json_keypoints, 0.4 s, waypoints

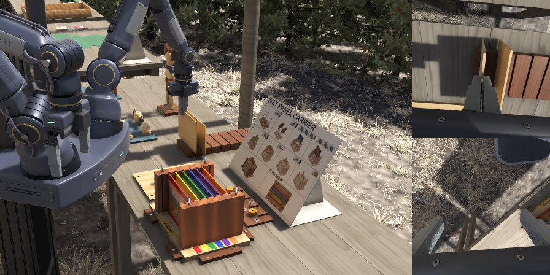R 269 -371 1141, 0 0 -100, 0 100 0, 110. L 241 491 933, 0 0 -100, 76 65 0, 2. Base. Camera 800 -1221 1629, -24 88 -41, 96 27 2
{"right": {"points": [269.4, -370.4, 1261.4, 269.1, -435.6, 1141.5, 269.1, -305.6, 1141.4]}, "left": {"points": [240.5, 491.6, 1052.6, 249.0, 498.4, 932.6, 232.2, 484.2, 932.6]}, "base": [0.0, 0.0, 0.000]}

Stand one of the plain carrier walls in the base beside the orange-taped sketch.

{"right": {"points": [269.0, -370.8, 1261.5, 268.8, -435.9, 1141.5, 268.8, -305.9, 1141.4]}, "left": {"points": [250.6, 472.3, 1128.5, 258.5, 478.6, 1008.5, 243.3, 465.6, 1008.5]}, "base": [0.0, 0.1, 0.000]}
